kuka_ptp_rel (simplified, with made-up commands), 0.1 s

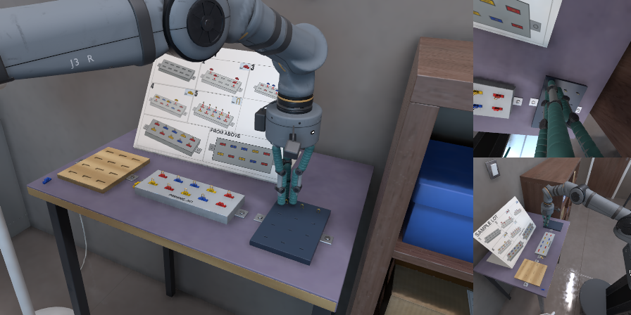R joints 24 -1 76 38 -20 74 -103, 695 -268 30, 6 -2 -100, 87 -50 6, 12. Torso joints 773. Base. Camera 84 -426 441, 81 36 -46, 43 -90 4

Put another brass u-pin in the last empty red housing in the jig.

PTP_REL {A1 -0.01, A2 0.00, A3 0.32, A4 -0.40, A5 -0.04, A6 0.11, A7 -0.03}
